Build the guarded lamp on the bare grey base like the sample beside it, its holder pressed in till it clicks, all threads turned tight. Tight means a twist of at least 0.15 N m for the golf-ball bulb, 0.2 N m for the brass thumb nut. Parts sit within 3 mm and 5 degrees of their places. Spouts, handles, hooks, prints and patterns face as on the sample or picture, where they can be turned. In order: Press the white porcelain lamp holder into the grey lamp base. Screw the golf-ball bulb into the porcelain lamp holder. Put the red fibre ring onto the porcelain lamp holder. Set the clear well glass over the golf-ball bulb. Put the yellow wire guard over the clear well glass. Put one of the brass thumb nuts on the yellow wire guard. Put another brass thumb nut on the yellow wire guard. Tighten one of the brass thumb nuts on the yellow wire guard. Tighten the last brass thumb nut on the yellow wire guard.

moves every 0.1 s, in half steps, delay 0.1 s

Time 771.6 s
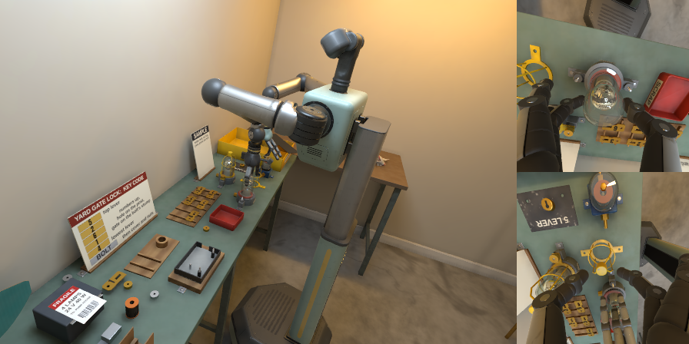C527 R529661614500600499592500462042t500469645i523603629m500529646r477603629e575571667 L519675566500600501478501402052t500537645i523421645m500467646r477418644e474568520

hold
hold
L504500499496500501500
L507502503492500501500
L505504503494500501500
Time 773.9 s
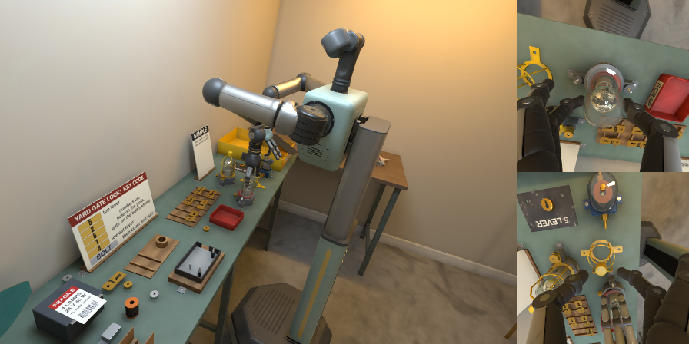C527 R530660614500600499592500462042t500469645i523603629m500529646r477603629e575571667 L519676566500600500478500402052t500537644i523423645m500467645r477418644e474568521

L499496496
L501494496
hold
hold
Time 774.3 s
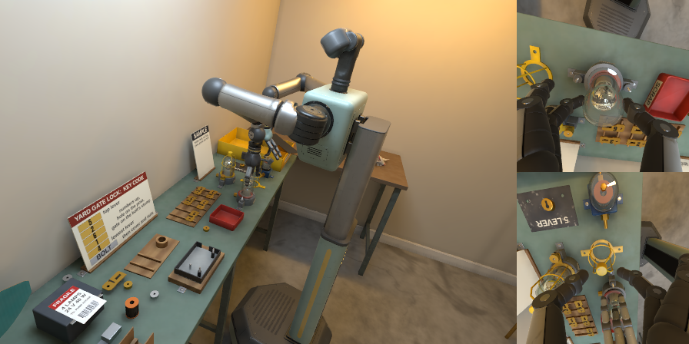C527 R529660614500600499592500462042t500469645i523603629m500529646r477603629e575571667 L519675566500600500478500402052t500537644i523423645m500467646r477418644e474567520

hold
L499498496504500497500
L497500494508500497500
L497504494508500499500
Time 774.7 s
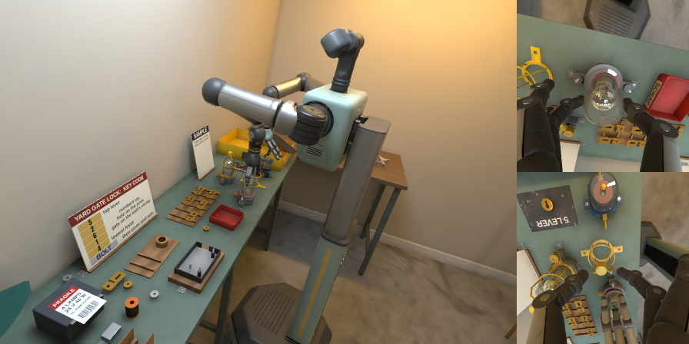C527 R530660614500600499592500462042t500469645i523603629m500529646r477603629e575571667 L519675565501600501478501402052t500537644i523423645m500467646r477418644e474567519

L499506496
L499506496502500500500
L500508498
L499508496
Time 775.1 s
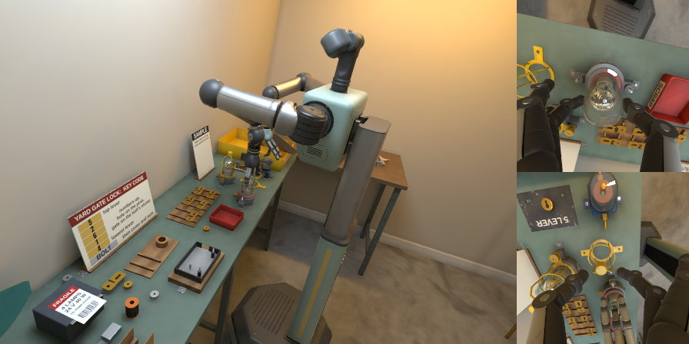C527 R529660614500600499592500462042t500469645i523603629m500529646r477603629e575571667 L519675565501600505478505403052t500536644i523423645m500467646r477418644e472568517

L501506494
hold
L499508494
L499508496496500501500
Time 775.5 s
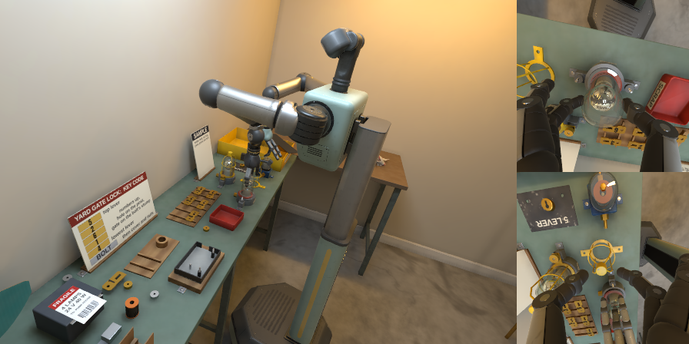C527 R529660614500600499592500462042t500469645i523603629m500529646r477603629e575571667 L519675565502600505478505403052t500536644i523423645m500466646r477418644e472568516

L502508500494500501500
L502510502494500501500
L502512502
L502510500498500500500
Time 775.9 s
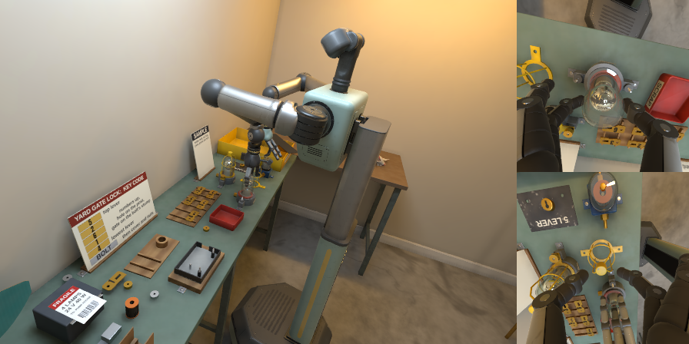C527 R530660614500600499592500462042t500469645i523603629m500529646r477603629e575571667 L519676565501600501478502402052t500536644i523423645m500467646r477418644e473568519

L502510500
hold
hold
L502504498
L502500498
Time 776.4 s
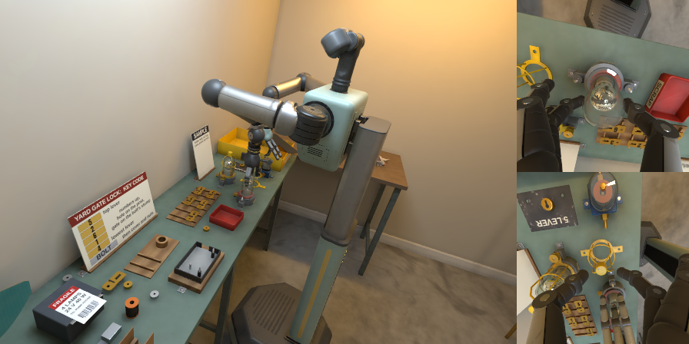C527 R529660614500600499592500462042t500469645i523603629m500529646r477603629e575571666 L519676566501600501478501402052t500537644i523423645m500467645r477418644e474568519

L502496498
L502494498
hold
hold
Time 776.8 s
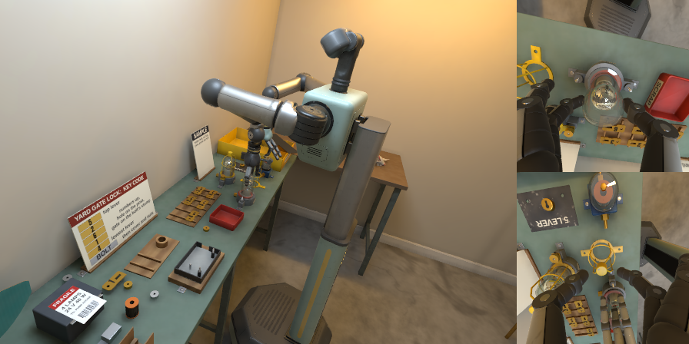C527 R529660614500600499592500462042t500469645i523603629m500529646r477603629e575571667 L519675566501600501478501402052t500537644i523423645m500467646r477418644e473568519

hold
Rt500496500m500504500 L502484498
Rt500493500m500508500 L502468498
Rt500490500m500511500 L502452498e498462490
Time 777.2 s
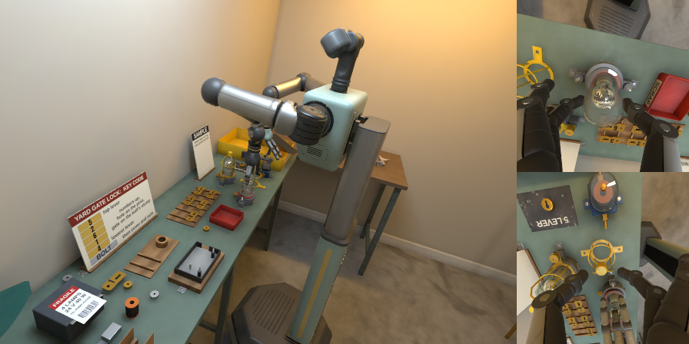C527 R529660614500600499592500462045t500468645i523603629m500530646r477603629e575571667 L519673566501600501478501402052t500537644i523423645m500467646r477418644e474567519

Rt500488500m500512500 L502438498e500454488
Rt500487500m500512500 L502428498e502450486
Rt500487500m500511500 L502426500e504450485
Rt500491500m500508500 L502432498e503456483
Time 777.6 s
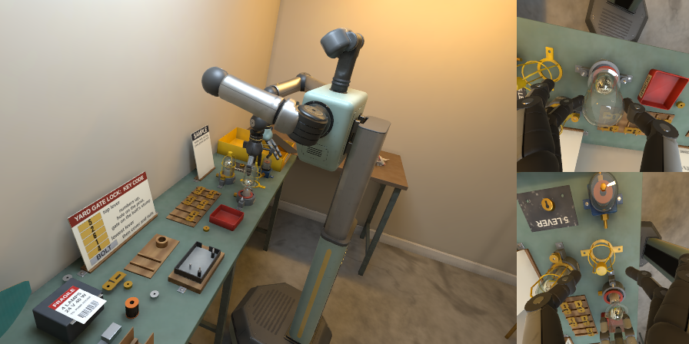C527 R529660614500600499592500462071t500455645i523603629m500544647r477603629e575571667 L519659566501600501478501402052t500537644i523423645m500467646r477418644e474558517

R501500496500498500500 L501444496m500521495e501464482
R497500484500490500500e483488493 L494460487e498474476
R493504469500480500500e465476484 L482474477e492484467
R488508449500468500500e444468471 L466486457e483494444
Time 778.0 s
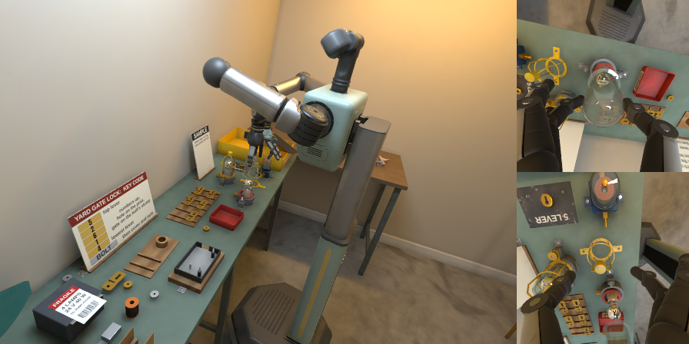C527 R529661612500600499594500467083t500449645i523603629m500550647r477603629e574570666 L518649564500600501478501402052t500537644i523423645m500467646r477418644e474549513

R483510432500460500500e428460457 L451494439e477498421
R479512420500456500500e418468447 L441500425e476504403
R478512415500454502500e419488442 L436500417e480504390
R479514412500454502500 L434498418e489504388
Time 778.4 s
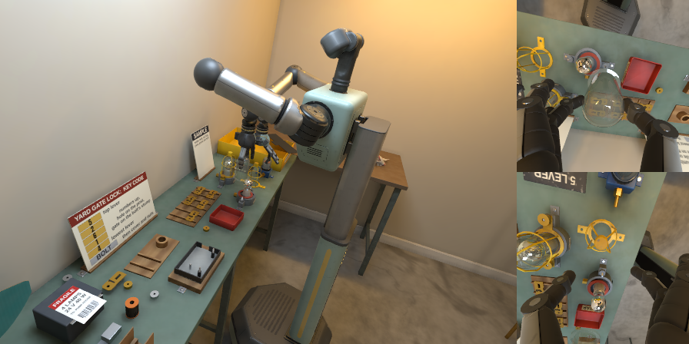C527 R525664597500600500600500497083t500449645i523603629m500550647r477603629e560562657 L507648551501600501478501402052t500537644i523423645m500467646r477418644e470548496

R481516410500456500500 L436498419e498504389
R479516412500456500500 L438498421e504510390
R480514416500456500500 L436498421e511512393
R482512426498456502500 L441498427e516512404
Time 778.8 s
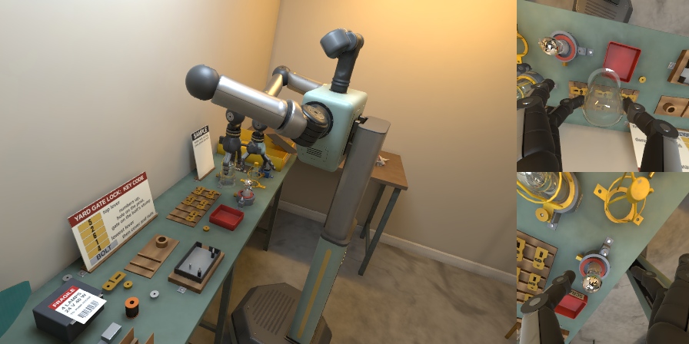C527 R520667578500600500595499531083t500449645i523603629m500550647r477603629e543564642 L492648533501600501478501402052t500537644i523423645m500467646r477418644e469550471

R486510438498456502500 L449498436e517516420
R493508457500464500500 L464498455e513514445
R498504474500476500500 L480498475e509504470
R500502490498488500500 L492498491
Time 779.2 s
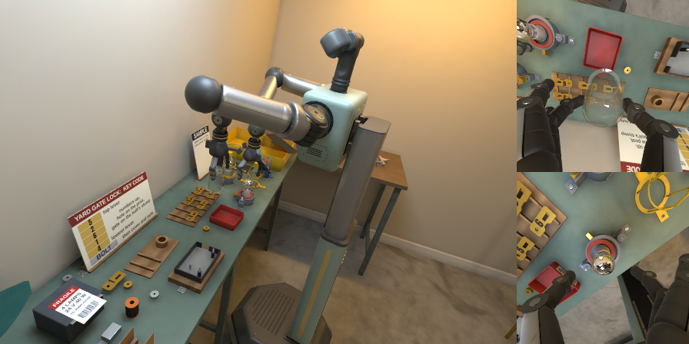C527 R517670565500600501582499557083t500449645i523603629m500550647r477603629e534565629 L482648520501600501478502402052t500537644i523423645m500467646r477418644e473553452

hold
R502498502 L504496501
hold
hold
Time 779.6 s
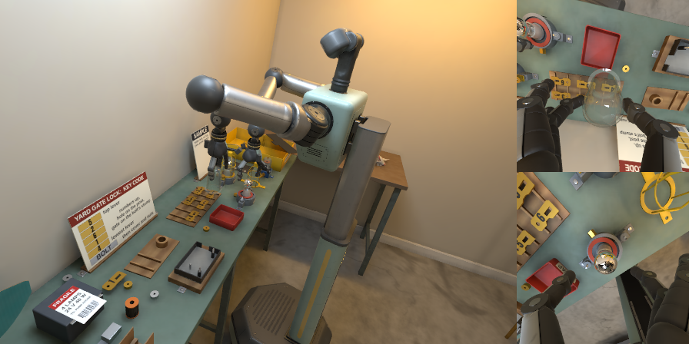C527 R516670565500600500580500560083t500449645i523603629m500550647r477603629e533565628 L481648520501600501478501402052t500537644i523423645m500467646r477418644e474553451

hold
R504500501
L505498503
R505498503
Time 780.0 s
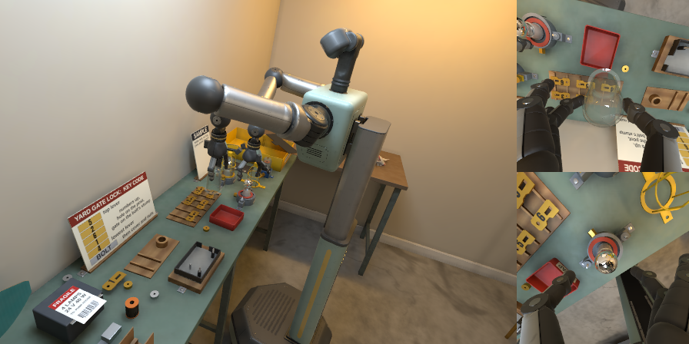C527 R517670564500600500580500560083t500449645i523603629m500550647r477603629e533565628 L481648520501600501478501402052t500537644i523423645m500467646r477418644e474553451

hold
hold
hold
R504508501500506502500
R505520505500510502500
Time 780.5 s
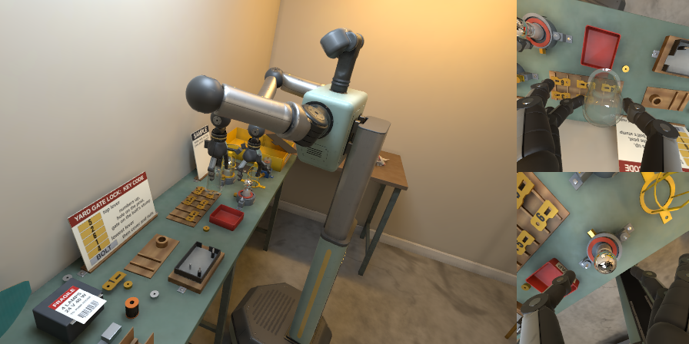C527 R517670565500600500580500560083t500449645i523603629m500550647r477603629e533565628 L481648520501600501478501402052t500537644i523423645m500467646r477418644e474553451

R505532505
R502542502500502500500
R502554500
R504564499
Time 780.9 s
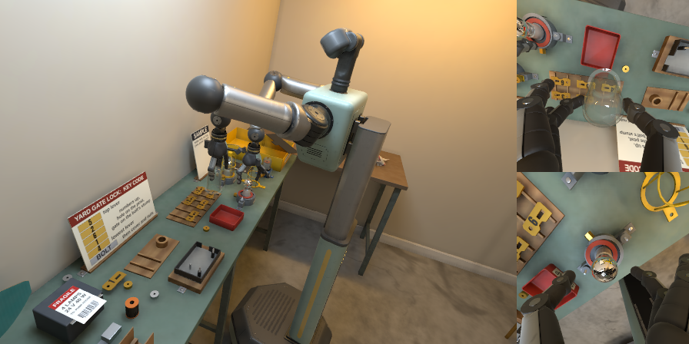C527 R517677565500600500583500556083t500449645i523603629m500550647r477603629e533570628 L481648520501600501478501402052t500537644i523423645m500467646r477418644e474553451

R504558501
R504546501
R504532501
R504520501
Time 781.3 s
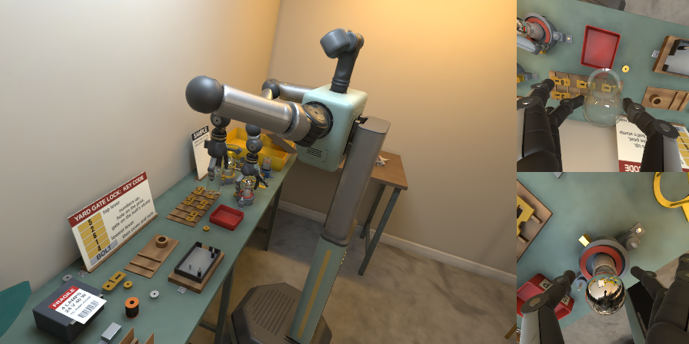C527 R517689565500600500583500556083t500449645i523603629m500550647r477603629e532579626 L481648520501600501478501402052t500537644i523423645m500467646r477418644e474553451

R507508503
R509502505
R509498507
R511498506
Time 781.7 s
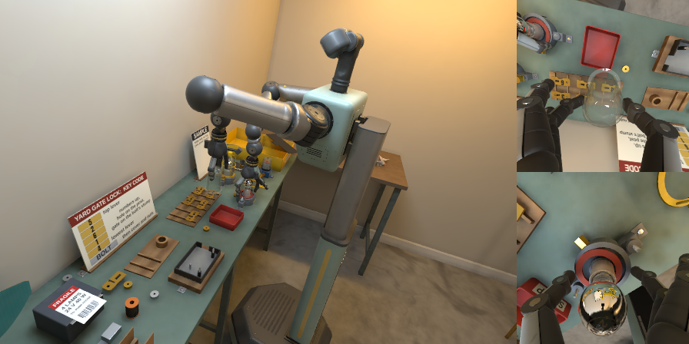C527 R518692566500600500583500556083t500449645i523603629m500550647r477603629e532581627 L481648520501600501478501402052t500537644i523423645m500467646r477418644e474553451

R511498504
R509498505
R507498503
hold
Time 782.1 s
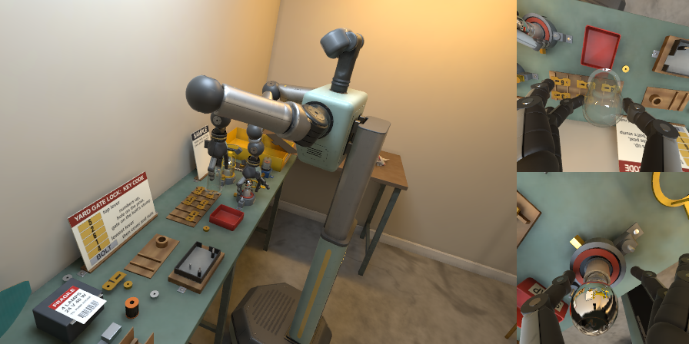C527 R519692567500600500583500556083t500449645i523603629m500550647r477603629e533581628 L481648520501600501478501402052t500537644i523423645m500467646r477418644e474553451

hold
R504500501
hold
R507500503
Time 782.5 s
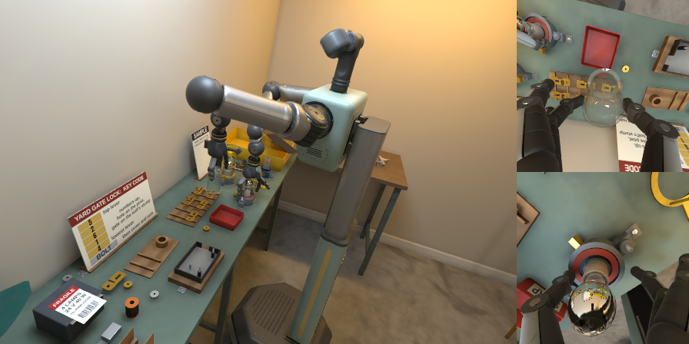C527 R520692567500600500583500556083t500449645i523603629m500550647r477603629e533581628 L481648520501600501478501402052t500537644i523423645m500467646r477418644e474553451

R507500503
hold
hold
R504498499t500501500m500499500
R504496499
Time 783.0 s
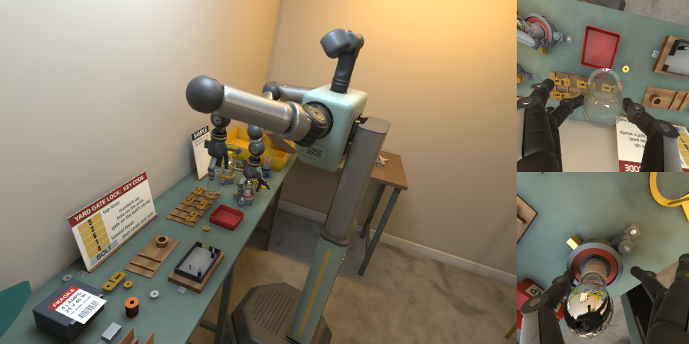C527 R520692567500600500583500556083t500449645i523603629m500550647r477603629e533582628 L481648520501600501478501402052t500537644i523423645m500467646r477418644e474553451

R502494500
R502494502
R502488502
R502480502500502500500
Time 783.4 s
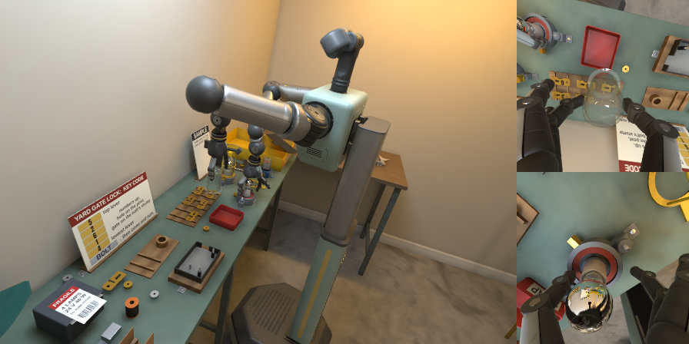C527 R520691567500600500583500556082t500450645i523603629m500549647r477603629e533581628 L481648520501600501478501402052t500537644i523423645m500467646r477418644e474553451

R502462502500510500500
R501444508500518500500 L505496503
R494426523500530500500 L515496516
R487418545500538500500e527438538 L527498530
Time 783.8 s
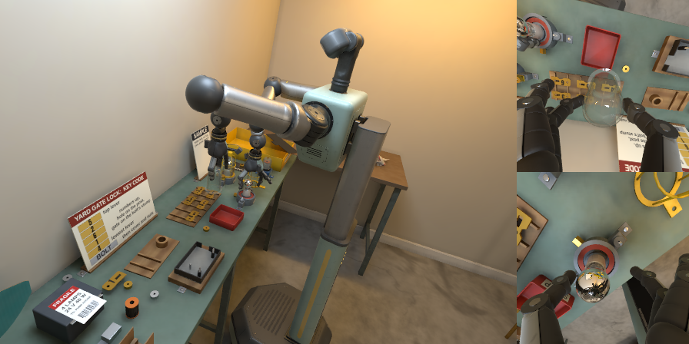C527 R520682568500600500588500548082t500450645i523603629m500549647r477603629e534576630 L481648520501600501478501402052t500537644i523423645m500467646r477418644e474553451

R480436572500542500500e542448556 L542498548
R479460593500544500500 L555498564
R499480602500544498500 L565498576e483486602
R519488602500544500500 L571500584e487484618
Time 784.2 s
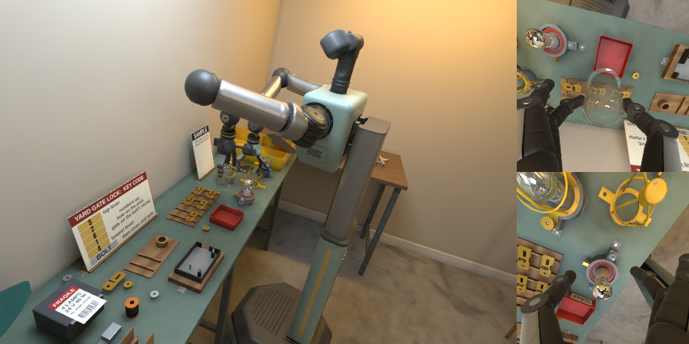C527 R515670585500600500599500517082t500450645i523603629m500549647r477603629e543566642 L491648532500600501478501402052t500537644i523423645m500467646r477418644e471551464

R546492594500542500500 L573504583e496494622
R564492581500542500500 L574504581500498500500e504500621
R567492564502542500500 L574506581e512504620
R561492551502540500500 L570508580e521508616
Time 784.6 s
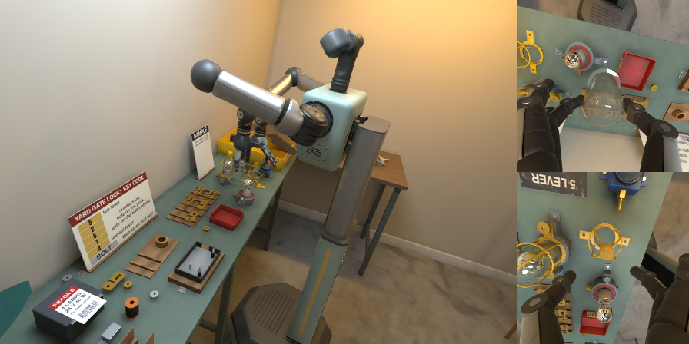C527 R525668605500600500599500484082t500450645i523603629m500549647r477603629e560565658 L506649550500600500479500402052t500537644i523423645m500467646r477418644e469549490

R546496535500534500500 L560508567
R530496521500524500500 L547506551
R513498508502512498500 L530504534
L517502517
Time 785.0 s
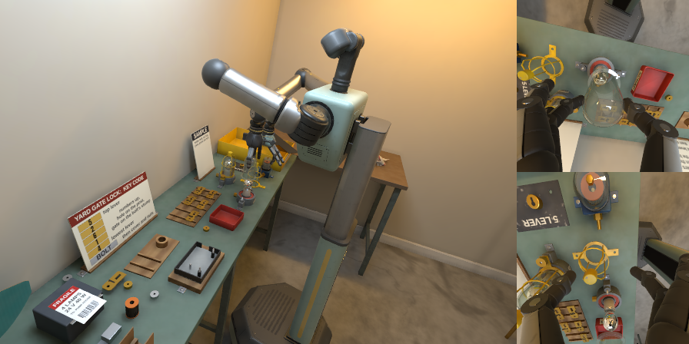C527 R534667613499600500593500462082t500450645i523603629m500549647r477603629e573565665 L518651565500600500479500402052t500537644i523423645m500467646r477418644e474551512

L507500505500500500500
hold
hold
hold
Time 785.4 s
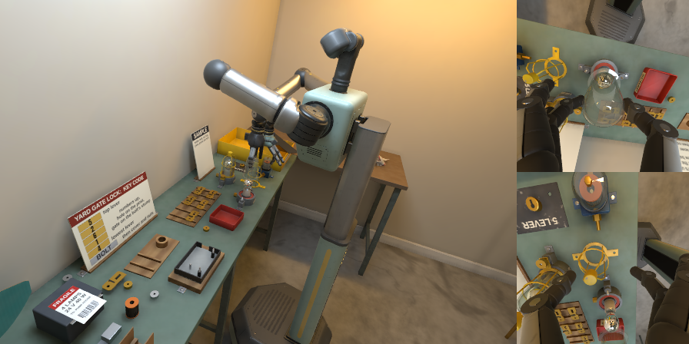C527 R534667612500600500592500462082t500450645i523603629m500549647r477603629e573565665 L519652566500600500479500402052t500537644i523423645m500467646r477418644e475551516

hold
hold
R499498496 L499498494
R499498494 L497498494
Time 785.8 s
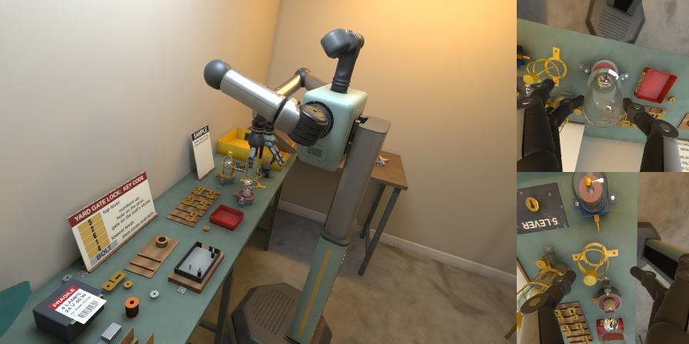C527 R534667612500600500592500462082t500450645i523603629m500549647r477603629e573565665 L519651566500600500479500402052t500537644i523423645m500467646r477418644e475551516

hold
hold
hold
L501502494504500499500
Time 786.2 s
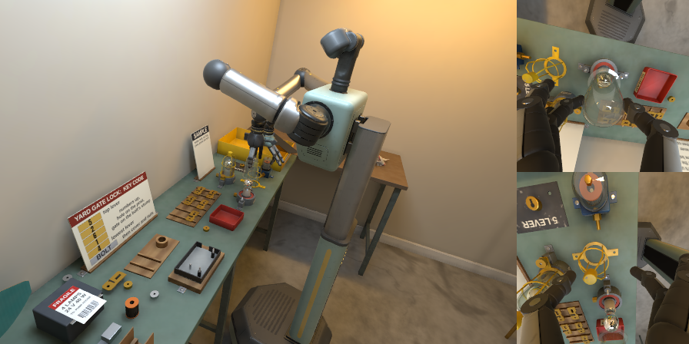C527 R534667612500600500592500462082t500450645i523603629m500549647r477603629e573565665 L519651566500600500479500402052t500537644i523423645m500467646r477418644e475551515

L502506489506500499500
L500516490
L499526494502500500500
L502540498
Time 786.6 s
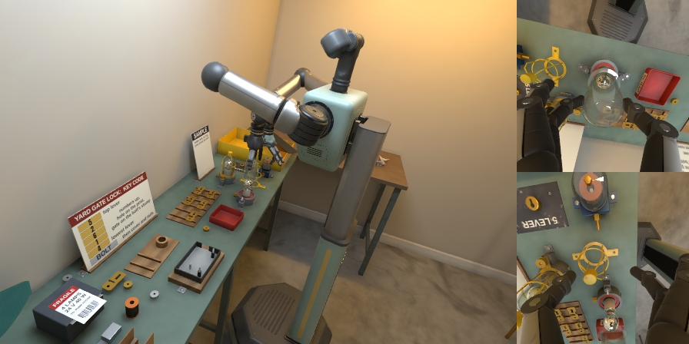C527 R534667612500600500592500462082t500450645i523603629m500549647r477603629e573565665 L519654565501600502479502402052t500537644i523423645m500467646r477418644e473553514

L502550498e498530511
L500554498
L500552498500500502500
L501548496
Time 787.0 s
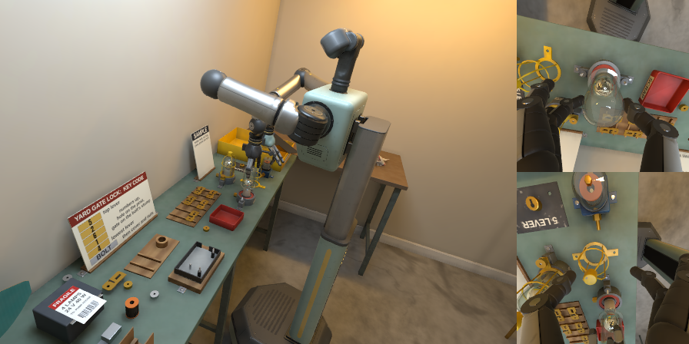C527 R534667612500600500592500462082t500450645i523603629m500549647r477603629e573565665 L518666565501600502479503402052t500537644i523423645m500467646r477418644e473560516

L501540496
L501528496
L502516498
L502506498
